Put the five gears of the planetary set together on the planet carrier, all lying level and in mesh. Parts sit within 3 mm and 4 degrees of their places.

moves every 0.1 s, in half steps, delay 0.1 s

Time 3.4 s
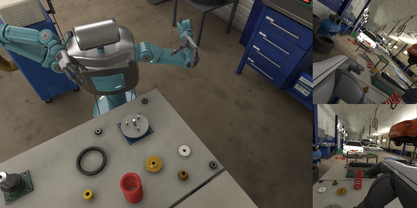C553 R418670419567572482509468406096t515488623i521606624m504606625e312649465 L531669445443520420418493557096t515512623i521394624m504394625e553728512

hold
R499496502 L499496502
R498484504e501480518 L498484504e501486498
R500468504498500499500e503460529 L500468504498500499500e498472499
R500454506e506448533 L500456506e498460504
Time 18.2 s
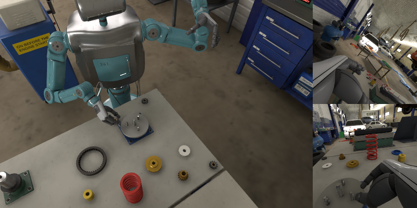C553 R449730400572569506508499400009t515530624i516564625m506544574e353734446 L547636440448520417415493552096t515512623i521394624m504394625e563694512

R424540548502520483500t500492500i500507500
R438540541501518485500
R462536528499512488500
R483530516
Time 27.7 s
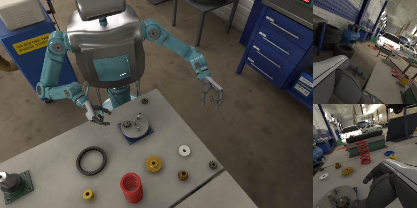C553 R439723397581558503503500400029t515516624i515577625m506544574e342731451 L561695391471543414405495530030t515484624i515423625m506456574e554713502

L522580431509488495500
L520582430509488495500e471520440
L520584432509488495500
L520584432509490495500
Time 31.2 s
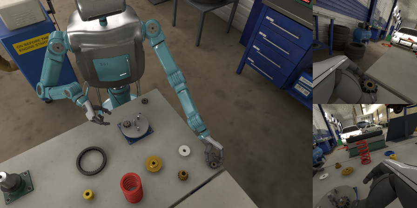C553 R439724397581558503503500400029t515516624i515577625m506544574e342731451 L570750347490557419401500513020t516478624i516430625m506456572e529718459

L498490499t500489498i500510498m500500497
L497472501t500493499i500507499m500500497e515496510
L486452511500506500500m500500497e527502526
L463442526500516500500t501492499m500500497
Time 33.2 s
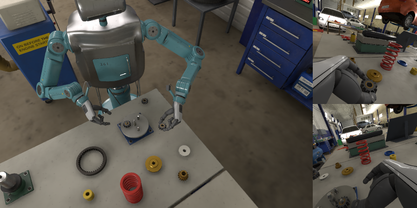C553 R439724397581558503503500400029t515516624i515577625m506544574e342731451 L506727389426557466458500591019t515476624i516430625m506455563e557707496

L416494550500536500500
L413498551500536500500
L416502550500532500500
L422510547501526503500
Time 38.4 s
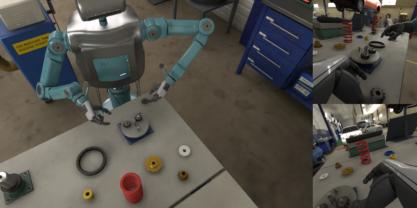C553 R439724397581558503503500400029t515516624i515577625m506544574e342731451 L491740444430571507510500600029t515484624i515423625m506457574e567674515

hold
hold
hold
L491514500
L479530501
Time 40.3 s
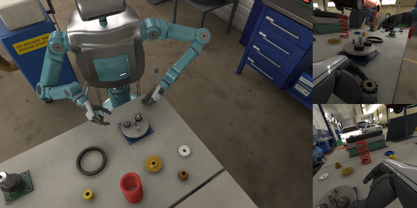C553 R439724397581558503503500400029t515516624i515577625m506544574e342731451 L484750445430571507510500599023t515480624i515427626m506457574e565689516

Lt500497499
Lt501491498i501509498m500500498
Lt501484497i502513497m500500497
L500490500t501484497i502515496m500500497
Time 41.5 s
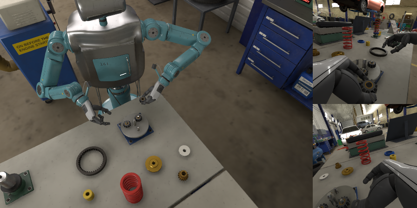C553 R439724397581558503503500400029t515516624i515577625m506544574e342731451 L482728429430571504505499600019t515477624i515430625m506457565e565691509

L490470397497492501500t502482496i502518495m500499498e467564413
L488484396498492499500e462552408
L488496396498492499500m500499499
L489512404500492500500
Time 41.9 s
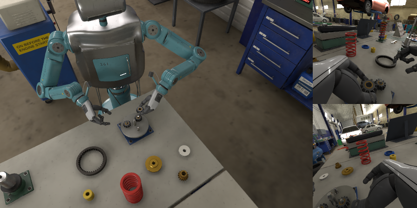C553 R439724397581558503503500400029t515516624i515577625m506544574e342731451 L480722407429571500500500600019t515477624i515431625m506456563e558705490

L493530419500494500500
L495540442498494499500
L498540468
L501530489
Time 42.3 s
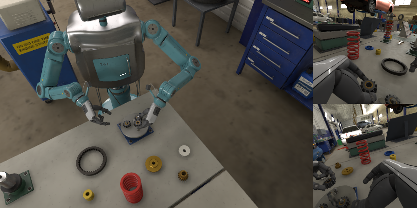C553 R439724397581558503503500400029t515516624i515577625m506544574e342731451 L478728391429571497496500600019t515477624i515431625m506455563e550711477

hold
hold
hold
L499504502502498496500
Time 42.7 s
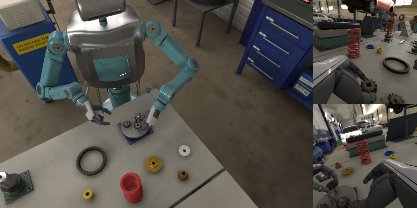C553 R439723397581558503503500400029t515516624i515577625m506544574e342731451 L478731390429571497495500600019t515477624i515431625m506455563e548713478

L497510501501498494500
L497516501
L499518502
L501520503
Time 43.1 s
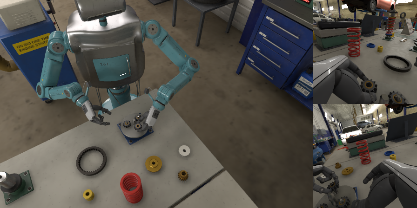C553 R439724397581558503503500400029t515516624i515577625m506544574e342731451 L478734391431573496494500600019t515477624i515431625m506455563e548713477

L500520500
L500518500
L500518500
L500516500
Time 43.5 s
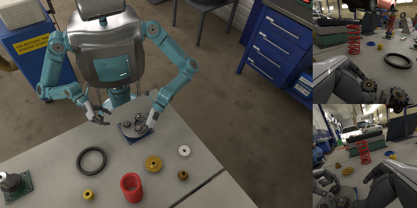C553 R439724397581558503503500400029t515516624i515577625m506544574e342731451 L477738391431573496494500600019t516476624i515431625m506455563e547715478

L500514500
hold
L500502500
hold
Lt500483495
hold
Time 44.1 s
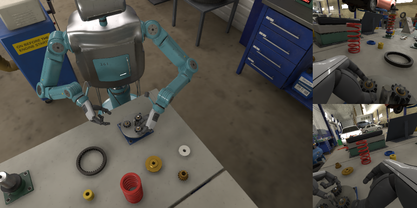C553 R439723397581558503503500400029t515516624i515577625m506544574e342731451 L477740391431573496494500600019t516476624i515431625m506455563e547716479

Lt500491498i501509498
Lt501500500i500501500
Lt500501500i500499500
Lt500501500i500499500
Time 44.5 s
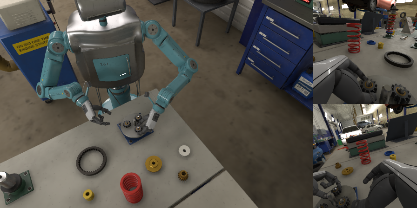C553 R439724397581558503503500400029t515516624i515577625m506544574e342731451 L477740391431573496494500600020t516477624i515430625m506455563e547716479

L500502500t500502500i500498500
Lt500502500i500498500
Lt500506500i500494500m500501504
Lt499504500i500493500m500502507
Li500493500m500501508
Li500495500m500500506
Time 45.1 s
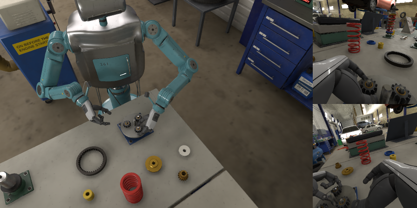C553 R439723397581558503503500400029t515516624i515577625m506544574e342731451 L477740391431573496494500600028t516483624i515424625m506457567e547716479

Lm500499504
Lm500499503
Lm500500502
Lt499497500i500502500
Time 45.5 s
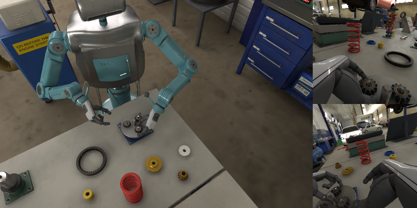C553 R439724397581558503503500400029t515516624i515577625m506544574e342731451 L477740391431573496494500600030t516483624i515420625m506456574e547716479

Lt500493500i501507500m500500498
L502498501t500488499i501512499m500500497
L509482500i501511499m500500497
L519462498500496500500t499506500i499496500m500500502
L540448486499486502500t499509500i499494500
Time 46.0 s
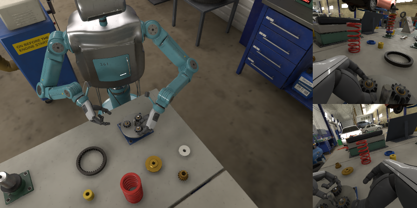C553 R439724397581558503503500400029t515516624i515577625m506544574e342731451 L478739391431573497494500600020t516477624i516428625m506456571e547715479

L549454481498482504500t499509500
L527476486t500503500i500498500
hold
Lt500498500i500501500
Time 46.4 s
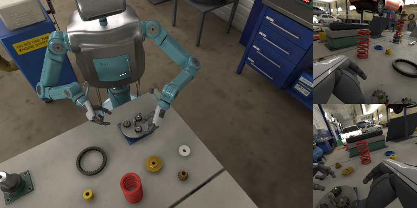C553 R439723397581558503503500400029t515516624i515577625m506544574e342731451 L485731388431572490486500599031t515485624i515422625m506456574e550712480

hold
L506500496500498500500
L521502484499492502500t500495500i500504500m500500499
L541502466499486502500t500499500i500501500m500500501
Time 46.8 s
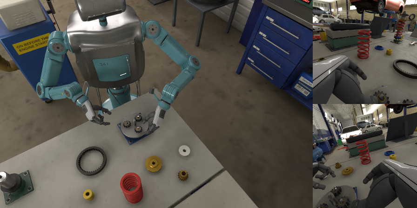C553 R439724397581558503503500400029t515516624i515577625m506544574e342731451 L486731387431572489484500599029t515484624i515423625m506456574e550712480

L557502454498476504500m500500501
L568500446496466505500
L569500449495462506500
L563498453495462506500
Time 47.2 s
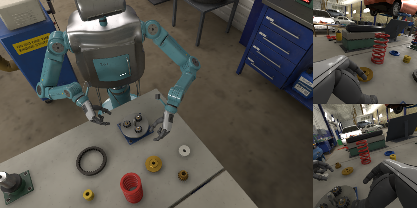C553 R439724397581558503503500400029t515516624i515577625m506544574e342731451 L499731376432569474466501594027t515482624i515424625m506456575e549712479

L558498457496462505500m500500499
L558500459496462505500
L556498458496462505500
L554498457496462505500
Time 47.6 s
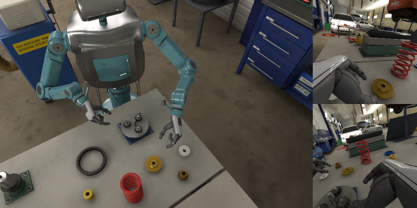C553 R439724397581558503503500400029t515516624i515577625m506544574e342731451 L512730366439565454441502581028t515483624i515424625m506456574e546716478

L554500457496462505500
L557502456496462505500
L558502453496460505500
L559506446496462505500
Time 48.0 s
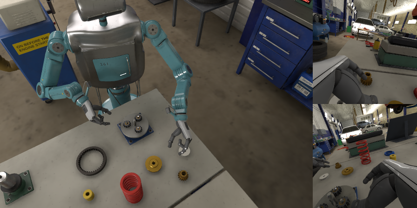C553 R439724397581558503503500400029t515516624i515577625m506544574e342731451 L524730356452561437421501562028t515483624i515424625m506456574e539720473

L555516442496466505500e461500452
L544526446496472505500e462496455
L524530460496480503500e466498466
L507524477498488499500
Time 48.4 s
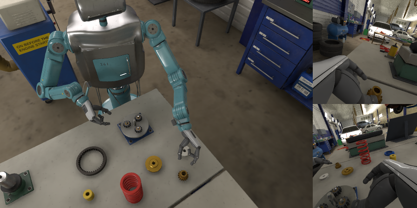C553 R439723397581558503503500400029t515516624i515577625m506544574e342731451 L535734345465558426409499542028t515483624i515424625m506456574e531720464

L501514489
hold
hold
hold
L494512488499498502500
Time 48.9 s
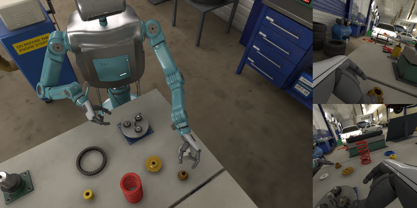C553 R439723397581558503503500400029t515516624i515577625m506544574e342731451 L536737342468558425408500539028t515483624i515424625m506456574e527720461

L491526478
L490534471
L490534471
L492526476
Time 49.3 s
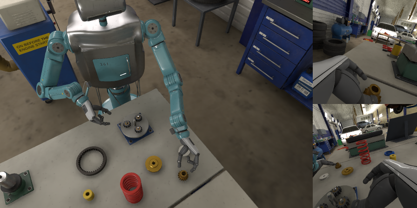C553 R439724397581558503503500400029t515516624i515577625m506544574e342731451 L534741338468557424408500538028t515483624i515424625m506456574e523720457

L493520483
L495510491
hold
hold
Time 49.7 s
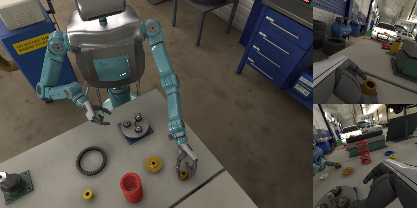C553 R439724397581558503503500400029t515516624i515577625m506544574e342731451 L532746335468557424408500538028t515483624i515424625m506456574e520718453

Lt500498500i500502500
Lt500495500i500504500
Li500504500
Lt500496500i500504500
Lt500496500i500504500
Li500504500
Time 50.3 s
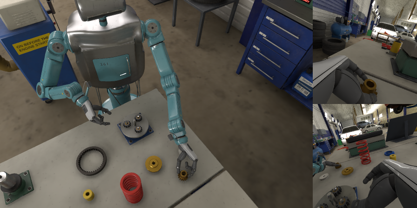C553 R439724397581558503503500400029t515516624i515577625m506544574e342731451 L532746335468557424408500538021t515478624i515428625m506457574e520718453

Lt500496500i500504500
Lt500496500i500504500
Lt500501500i500504500
Lt500499500i500501500
Lt501491498i501507498m500500499
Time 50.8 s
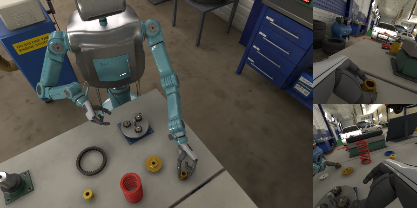C553 R439724397581558503503500400029t515516624i515577625m506544574e342731451 L532746335469557424408500538016t515476625i515433625m506457574e520718453

Lt501483496i502515496m500500497
L500496500t502479494i503519494
L498480499m500500497
L496460503500504500500t502479494i502520494m500500497
L482442518500512500500t503480494m500500497
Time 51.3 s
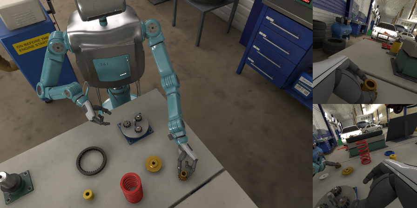C553 R439724397581558503503500400029t515516624i515577625m506544574e342731451 L532745335469557424408500538013t514473624i516434625m506456571e520718453

L467434540500518500500m500500497
L450440558500526500500e549512550
L439450566500532500500m500500497e554508555
L436460569500536500500e552504554
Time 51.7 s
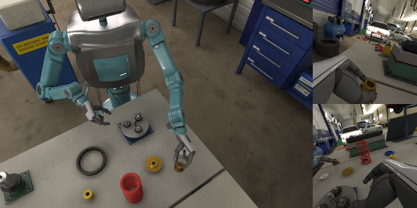C553 R439723397581558503503500400029t515516624i515577625m506544574e342731451 L526732342460557429413500549012t514473624i515434625m506456567e527720460

L437466567500538500500m500500497e550498548
L440472564500540500500e547490545
L441476563499540502500e543486539
L442476561499538502500m500499499e541482535
